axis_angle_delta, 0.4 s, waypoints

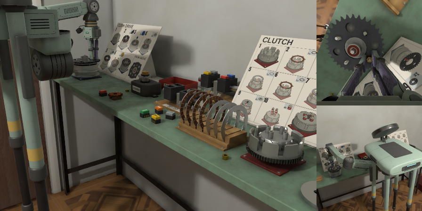R 574 444 107, 0 0 -100, 81 59 0, 13. Base. Camera -90 -1032 356, 57 76 -31, 81 -59 1

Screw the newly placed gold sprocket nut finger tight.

position: 0.0 0.0 0.0; rotation: 0.00 0.00 -1.00 56.0; gripper: 0.0
